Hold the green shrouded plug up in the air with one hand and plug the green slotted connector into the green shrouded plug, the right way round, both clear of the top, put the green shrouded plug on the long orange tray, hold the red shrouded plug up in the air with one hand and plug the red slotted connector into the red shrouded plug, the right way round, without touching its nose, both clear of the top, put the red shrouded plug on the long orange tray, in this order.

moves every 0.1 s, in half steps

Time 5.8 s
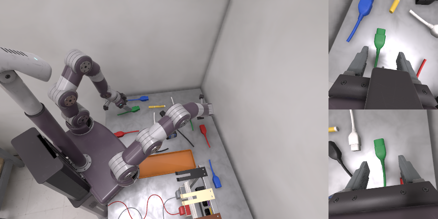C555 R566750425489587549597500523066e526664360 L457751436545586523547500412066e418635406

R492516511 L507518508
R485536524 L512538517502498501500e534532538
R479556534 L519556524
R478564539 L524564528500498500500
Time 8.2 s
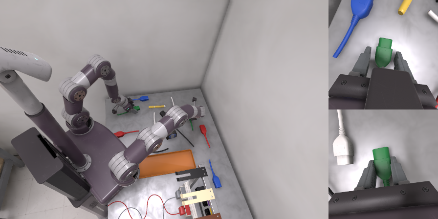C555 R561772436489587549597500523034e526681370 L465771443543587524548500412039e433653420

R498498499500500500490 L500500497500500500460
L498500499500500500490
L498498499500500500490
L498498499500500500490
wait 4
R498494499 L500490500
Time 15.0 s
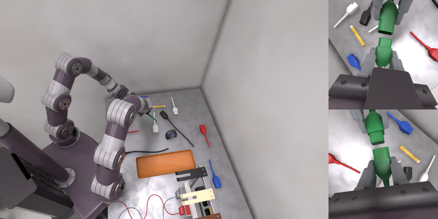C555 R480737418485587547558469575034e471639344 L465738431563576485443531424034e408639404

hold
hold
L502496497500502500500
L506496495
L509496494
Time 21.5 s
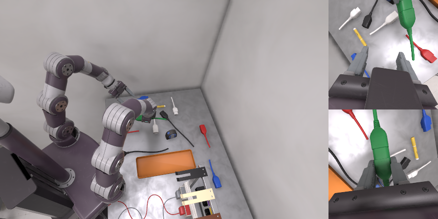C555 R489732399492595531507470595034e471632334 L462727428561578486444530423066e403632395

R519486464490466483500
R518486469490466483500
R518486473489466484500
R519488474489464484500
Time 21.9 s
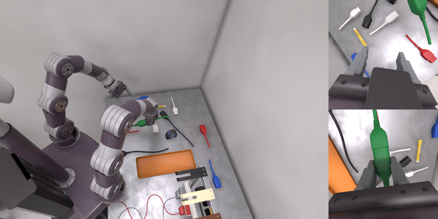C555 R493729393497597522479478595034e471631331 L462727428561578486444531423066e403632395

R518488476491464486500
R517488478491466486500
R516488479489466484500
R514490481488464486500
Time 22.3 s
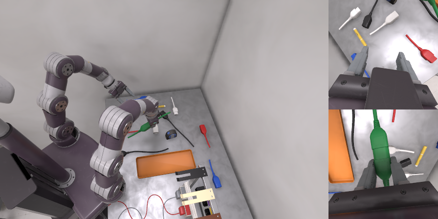C555 R497727388503599515453488588034e470630329 L463727428561578486444530423066e403632395

R515490484490464487500
R515492484490466487500
R515492484490466487500
R514492485488464489500
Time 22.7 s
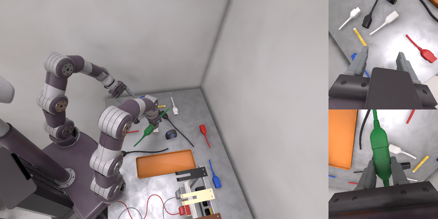C555 R501726385509599509431500573034e470629329 L463727428561578486444530423066e403632395

R512492487488464489500
R513494490488466489500
R513494490490466490500
R513494490490464490500
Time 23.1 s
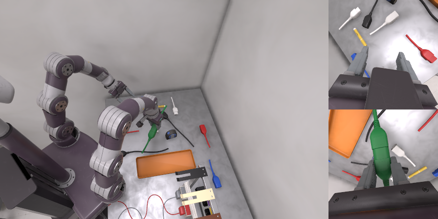C555 R504725383515599504415511551034e469629329 L463727428561578486444530423066e403632395

R513496490487464490500
R510498490487466490500
R510498490489466492500
R510498490489464492500
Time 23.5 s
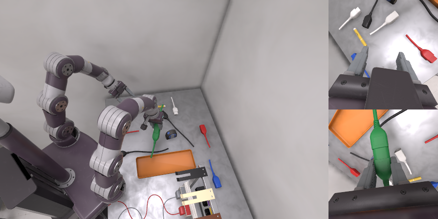C555 R506725381522598500406521526034e469630329 L463727428561578486444530423066e403632395

R510500490487464490500
R509502492487464490500
R509502492488464493500
R507504490488464493500
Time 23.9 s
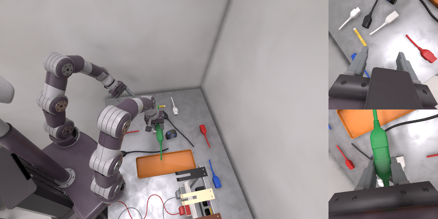C555 R509725379528596498404528497034e469630330 L462727428561578486444530423066e403632395

R508504489488466493500
R507506488488466493500
R507506488488464493500
R506508489486464492500
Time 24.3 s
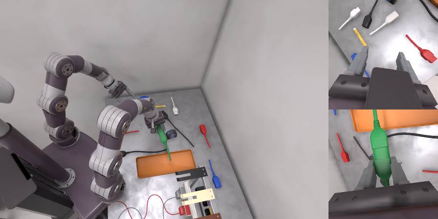C555 R510727377533594497410531469034e469630330 L463727428561578486444530423066e403632395

R507510488486464492500
R505512486486464495500
R505512484486466495500
R503514482486466495500
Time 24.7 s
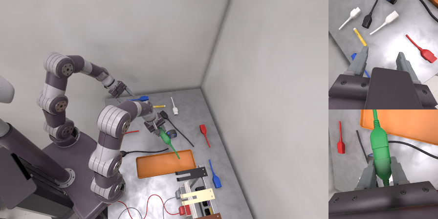C555 R512730375539592497423530443034e468630330 L463727428561578486444530423066e403632395

R503516482486464495500
R503516480486464495500
R503518480486464495500
R502520477486464495500
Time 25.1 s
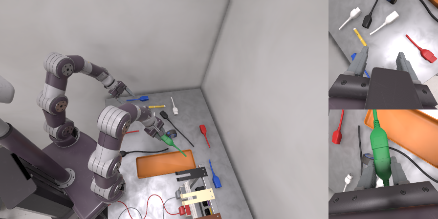C555 R513734371543590498443526422034e469631330 L463727428561578486444530423066e403632395

R502522474486466495500
R500524473486466495500
R499526472486464495500
R498528469488464496500
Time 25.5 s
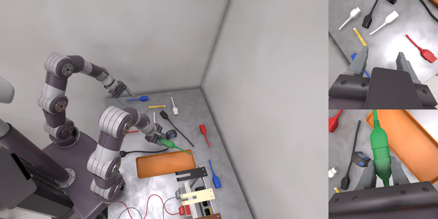C555 R513740366546589501467518407034e469632330 L463727428561578486444530423066e403632395

R501530466488464496500
R500532463486466495500
R499532462485466496500
R497534460485464496500e512516501
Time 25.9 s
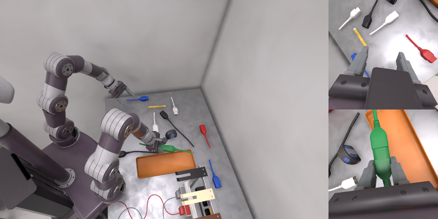C555 R514747359548587505493509401034e471634330 L463727428561578486444530423066e403632395

R497542458486466495500
R498550459488470496500
R497548470492478497500
R496542482496488499500
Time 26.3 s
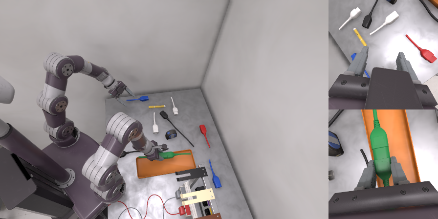C555 R513757351549587508515500401034e474641330 L463727428561578486444530423066e403632395

R498530493
R500518497500498500500
hold
hold
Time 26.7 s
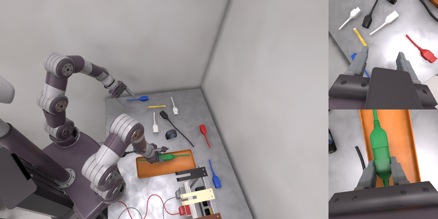C555 R513762350549587508517500401034e476645332 L463727428561578486444530423066e403632395

R497498498
hold
hold
hold
hold
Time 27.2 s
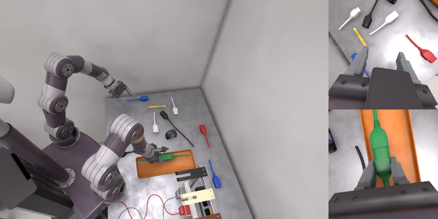C555 R513762350549587508517500401034e476645332 L463727428561578486444530423066e403632395

hold
R500502500
R500506503501498498500
R499508502
R497508500
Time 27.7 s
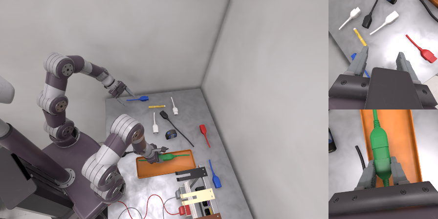C555 R513764351549587509518500402034e476647333 L463727428561578486444530423066e403632395

R499508502
R500510500
R498510499
R498508499
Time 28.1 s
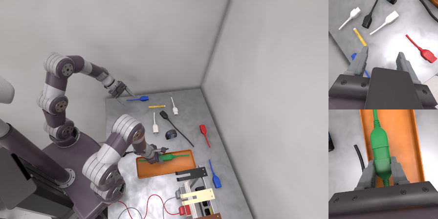C555 R513766351549587509518500402034e477649334 L463727428561578486444530423066e403632395

R498508499
R498510499
R498510499
R500510497
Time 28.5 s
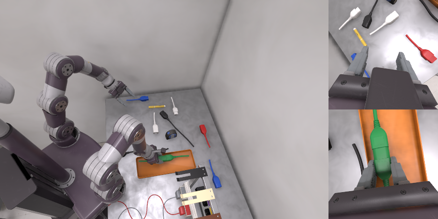C555 R513769351549586509518500402034e477651335 L463727428561578486444530423066e403632395

R500508497
R498508499
R498508499
R498510499
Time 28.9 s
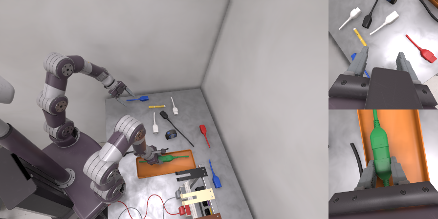C555 R513771351550586509518500402034e478653336 L462727428561578486444531423066e403632395

R498498499
hold
hold
R500498497
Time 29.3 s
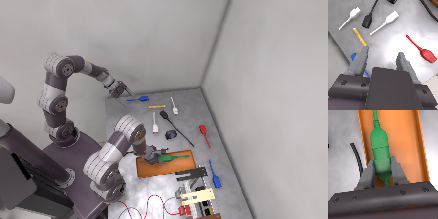C555 R513771351550586509518500402034e478653336 L463727428561578486444530423066e403632395

hold
hold
R498498499500500500510
R498498499500500500506
hold
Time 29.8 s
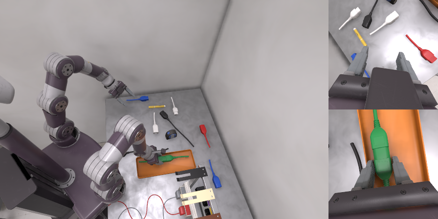C555 R513771351549586509518500402040e478653336 L463727428561578486444530423066e403632395

hold
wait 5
R498500499
hold
hold
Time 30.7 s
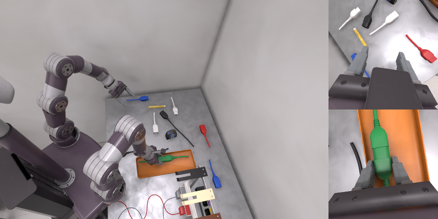C555 R513771351549586509518500402040e478653336 L463727428561578486444530423066e403632395

hold
R500490500
R498484499
R498478499
R500472500
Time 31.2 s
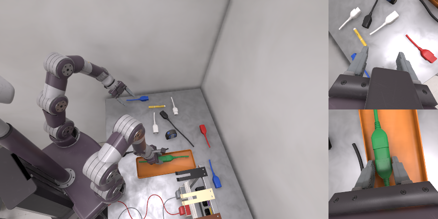C555 R513768352549586509518500402040e477650335 L463727428561578486444530423066e403632395

R500466497
R500460500
R497452508500498500500 L498496496
R490446523502494501500 L496492495
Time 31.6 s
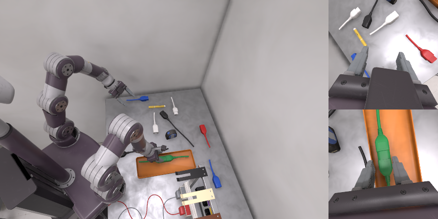C555 R513760352549587509519500402040e474643331 L463727428561578486444530423066e403632395

R479454554502488504500 L495488494
R465468586504484508500 L493486492
R450480600506480512500 L495488494500500497500
R440486600506478515500 L493488492
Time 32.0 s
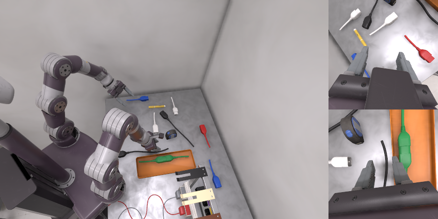C555 R506752368543589517529504404040e470637334 L462724427562577486444531423066e402631393

R431488596507478518500 L492488491
R423490592508478519500 L490486493
R417488588512478521500 L492488494
R414486585515478524500 L492490494
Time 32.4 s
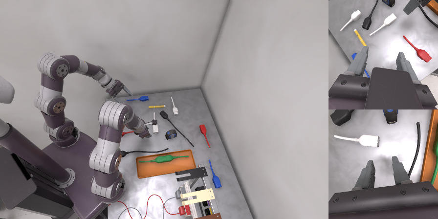C555 R490750388528592527542513410040e466636340 L460722426562577486444531423066e400629391

R415484586519480524500 L489490494
R422478584522482524500 L489488494
R447476570522488517500 L491490496
R475476554521494508500 L495492496
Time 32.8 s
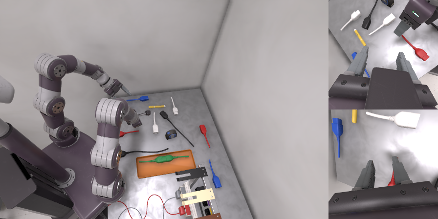C555 R475746405511590542549532419040e462636343 L458720425562577486444531423066e399628389

R489476544522498504500 L495494496
R495472546526500502500 L494492495501502498500
R504464555533504500500 L492490497
R511456558537506500500 L491490498500500500500
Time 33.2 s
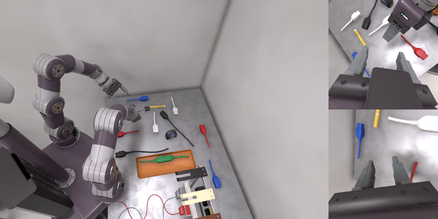C555 R474740416510581558549547426040e461644335 L456719425563576486444532423066e398628388

R513454552538506503500 L490490497
R509458542534504511500 L490488497
R497468528530500520500e505534474 L491488498
R485480514521496528500e509506494 L493488500e497500498
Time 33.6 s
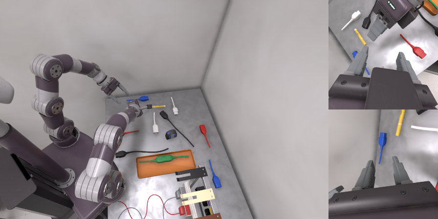C555 R475732425505565575542567439040e460654327 L454717425563577486444532423066e396627387

R476492499512494534500e515484514 L493488500e497500498
R467504488502492537500e520472527 L493486500e497500498
R463512480497490538500e521470536 L494486501e498500496
R462516474491488536500 L497486500
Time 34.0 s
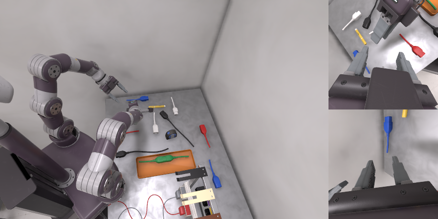C555 R468732424485561578526578444040e464649331 L453714425563576486444531423066e395626385

R461520468485488534500 L500486500
R459522464480488533500 L503486500
R460522460477486530500 L504486501
R463524460474486528500 L506486502
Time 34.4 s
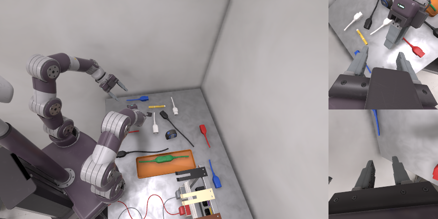C555 R460737417464564567514575435040e467646336 L454712426563577486444531423066e395626384

R465526456471488526500 L509488502
R466524455469488522500 L509490502500500503500
R472524454467488518500 L510490500
R475524454465486516500 L510490500
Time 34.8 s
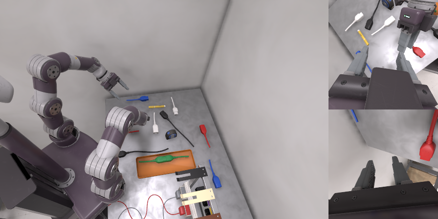C555 R453742409448570549508561421040e470646341 L456710427562577486444531423066e395626384

R479524454463486512500 L512492501
R482526457461488508500 L512492501
R488524459462488504500 L511492498
R492524461463488500500 L511492498
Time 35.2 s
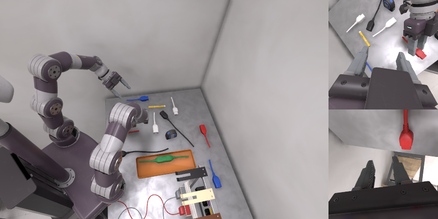C555 R450747400440576524512539409040e472648347 L458708427562577486444531423066e396626384

R498524466463488492500 L513492500
R504522475464488488500 L512494501500498500500
R509522482466488485500 L512494501
R511520488470490483500 L511494498
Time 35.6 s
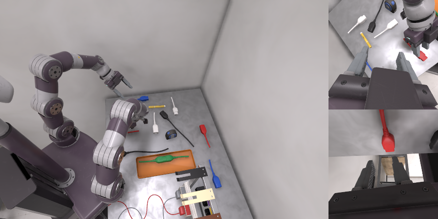C555 R450752395445583498522512403040e471651354 L461707428562577486444530423066e397626385

R509514494479494484500 L508494499
R507508498488496489500 L504496498
hold
hold
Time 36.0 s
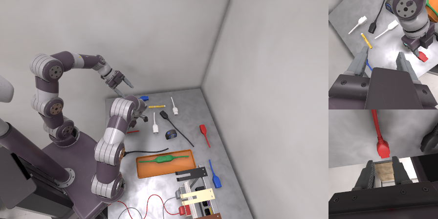C555 R452755394452587487526500403040e469653357 L462707428562577486444531423066e397626385

hold
hold
R486538492500496500526
R474572488499494502500
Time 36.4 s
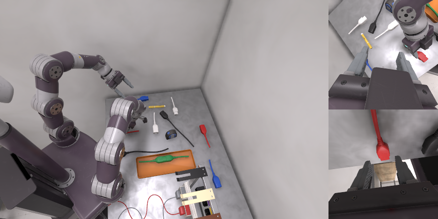C555 R450760393452587486527500404065e469655358 L462707428562577486444531423066e397626385

R473572490
R477554490
R483536490
R489522492
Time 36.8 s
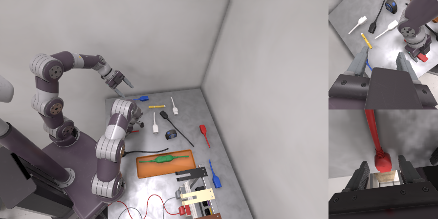C555 R446771392452586485528499404066e467663363 L462707428562577486444531423066e397626385

R494512495
hold
hold
hold
R500498497501498498460
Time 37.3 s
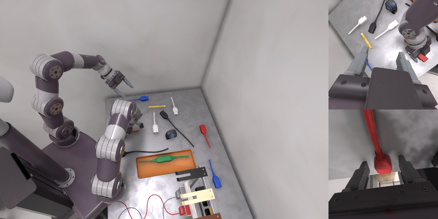C555 R445772392452586486528500404066e467664364 L462707428562577486444531423066e397626385

R500498497500498500460
R501498498500500500460
R501498498500500500465
hold
hold
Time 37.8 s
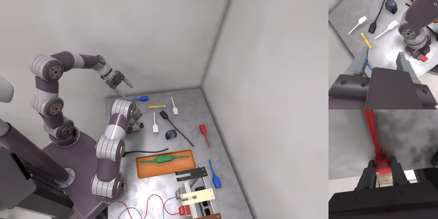C555 R445772392452586485529500404034e467664364 L462707428562577486444531423066e397626385

R500494497 L504500505499496492500
R500488497 L509504512496492482500
R500480500 L512508517495488474500
R500474500 L513508522494484468500
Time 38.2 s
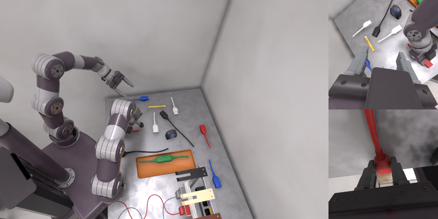C555 R445770392452587485529500404034e467662363 L464708431571569487452534419066e398628388

R501466498 L512508524492482467500
R504456498503502500500 L511508526495480466500
R508452499 L509508524495478466500
R515450504506502499500 L509508524494476468500
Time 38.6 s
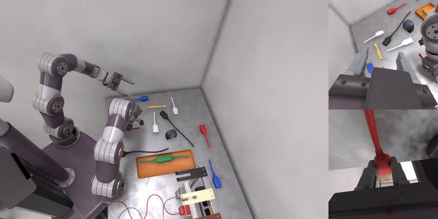C555 R446761392452587487528501404034e467656359 L466710437587550496473539412066e398632395

R524452505508504499500 L508510526496474469500
R531456508510506497500 L506510525496474469500
R533458510510506497500 L505508524497472470500
R534458511511506498500 L502510524496470472500
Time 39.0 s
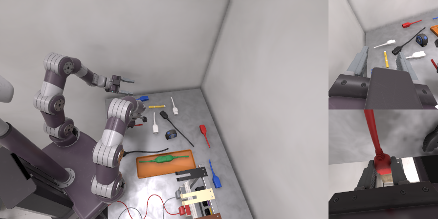C555 R452752394453588495524507403034e469649353 L468712443595530511499539408066e399637402

R536460509512508497500 L500510523495470474500
R536460509512508497500 L500510523496470475500
R536460509512506497500 L499512522495468476500
R536460509511506496500 L496512522494468478500
